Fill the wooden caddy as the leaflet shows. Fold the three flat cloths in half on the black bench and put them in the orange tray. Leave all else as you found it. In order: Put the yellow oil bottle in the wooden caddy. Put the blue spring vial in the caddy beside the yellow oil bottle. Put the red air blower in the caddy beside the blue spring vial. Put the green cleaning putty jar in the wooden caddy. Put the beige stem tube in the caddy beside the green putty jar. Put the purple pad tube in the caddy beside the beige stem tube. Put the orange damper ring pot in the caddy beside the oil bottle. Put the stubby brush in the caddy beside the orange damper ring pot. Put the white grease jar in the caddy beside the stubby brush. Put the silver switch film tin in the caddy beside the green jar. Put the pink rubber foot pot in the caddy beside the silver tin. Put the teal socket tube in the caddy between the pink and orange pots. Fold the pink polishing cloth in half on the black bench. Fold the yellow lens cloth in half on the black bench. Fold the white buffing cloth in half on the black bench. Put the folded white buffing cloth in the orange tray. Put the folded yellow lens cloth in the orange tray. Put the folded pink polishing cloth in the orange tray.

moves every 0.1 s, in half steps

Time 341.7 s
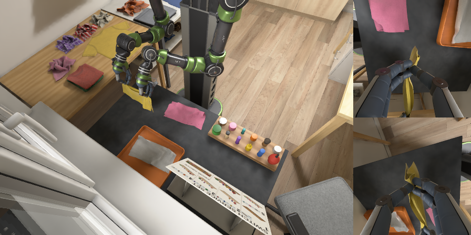C559 R412712440496599489570511571000t500495646i512509647m488507647e470687528 L446712415496599489443489419000t500503646i512492648m488493646e538690443

R506490425496496499500 L506490425494494498500
R505490424496496499500 L506492425494494498500
R505490424496496499500 L506492425494494498500
R505490424496496499500 L506492425
R506492425496496499500 L506492425494496498500
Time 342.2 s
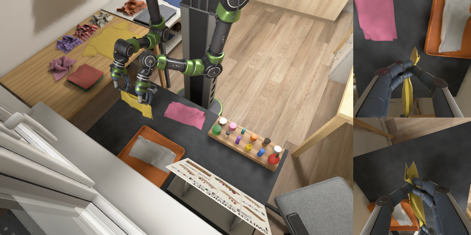C559 R412711426497599486568512572000t500495646i512509647m488507647e462689518 L447711400498599486446488417000t500503646i512492648m488493646e536689441

R506490425496496499500 L508492427494496498500
R506492425496496499500 L508492427494494498500
R505490424496496499500 L506492425496494499500
R506490423496496499500 L508492424496494499500
R506490423496496499500 L508492424494494498500
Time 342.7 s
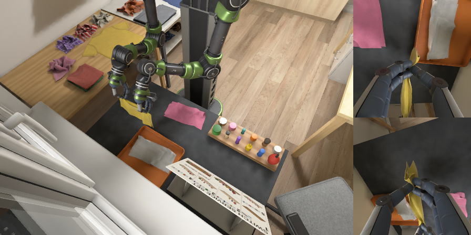C559 R413709412498599484566513574000t500495646i512509647m488507647e457690507 L448710386500599484449486415000t500503646i512492648m488493646e532689438

R506492423496496499500 L508492424
R506492425496496499500 L506492425494496498500
R506492425496496499500 L508494427494494498500
R508492427496496499500 L510494428
R511492426496496499500 L512494428494496501500
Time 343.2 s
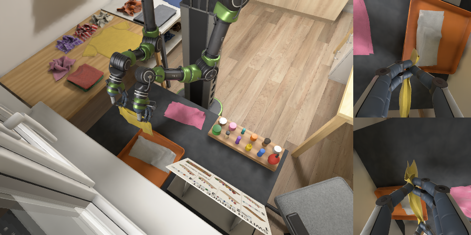C559 R414708397499598482564514575000t500495646i512509647m488507647e453689495 L449709372502598481451484414000t500503646i512492648m488493646e528687434

R514494426496496499500 L515496427494496501500
R516496426494496501500 L518498427
R521498427 L521498427494498501500
R521498427496496502500 L522498428496498499500
R524498426496496502500 L524500429494498501500
